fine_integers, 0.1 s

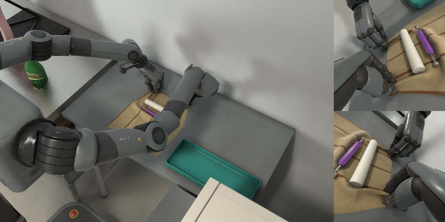R 673 -195 17, 1 -2 -100, 22 97 -1, 0, tips 17 37 124, 24 55 124, 6 52 125, -13 48 121. L 661 -39 18, 0 -1 -100, -30 95 -1, 0, tips 16 -37 125, 24 -51 125, 6 -51 126, -13 -48 121. Base. Camera -105 -698 1131, 50 38 -78, 60 -80 0
67279,-19475,1661,3518,31142,-224,0,1657,3695,12400,2417,5462,12446,560,5216,12456,-1260,4756,12134,66143,-3942,1769,-4813,31030,-101,0,1588,-3692,12532,2386,-5148,12494,560,-5052,12562,-1266,-4807,12068,0,0,0

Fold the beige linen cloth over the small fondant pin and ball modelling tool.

67313,-19447,1424,3516,31172,-219,0,1657,4295,12400,2422,5117,12433,560,4716,12456,-1212,4725,12127,66219,-4029,1649,-4807,31040,-121,0,1988,-6792,11132,2186,-3348,11694,560,-4152,12062,-1305,-4757,12042,3,-1,-2
